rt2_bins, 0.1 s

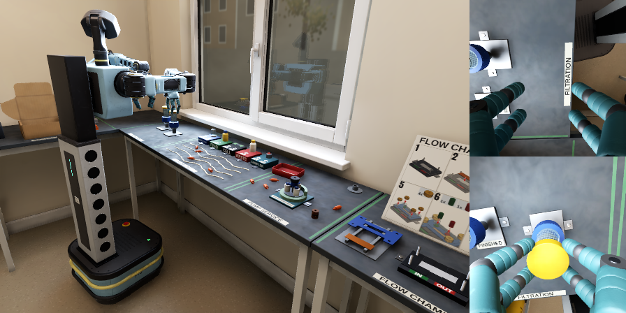R 478 16 149, 0 0 -100, -32 -95 0, 30, tips 20 -22 130, 19 24 131, -19 24 131, -19 -23 131. L 323 87 191, 0 -1 -100, -97 23 0, 53, tips 19 35 131, 19 -35 131, -19 -35 131, -19 34 131. Base. Camera -649 -1373 505, 74 58 -35, 63 -78 3

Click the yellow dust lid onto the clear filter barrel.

0 128 128 128 128 128 128 171 128 126 128 128 130 128 128 130 128 128 126 128 128 128 128 128 128 128 133 128 128 128 128 128 128 128 128 128 128 128 128 128 128 128
